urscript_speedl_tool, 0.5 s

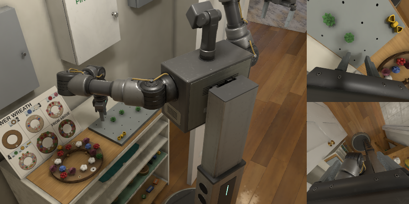R 524 545 1266, -10 99 -4, 61 3 -79, 110. L -311 1091 1270, 0 100 0, -9 0 -100, 43. Base. Camera 2031, -2 62 79, 100 3 0

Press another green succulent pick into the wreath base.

speedl(in_tool([0.000, 0.000, 0.000, 0.00, 0.00, 0.00]), a=5) # right
rq_move(0) # right
speedl(in_tool([0.064, -0.061, 0.040, -0.01, 0.00, -0.30]), a=5) # left
rq_move(154) # left
set_base([0.000, 0.000, 0.000])
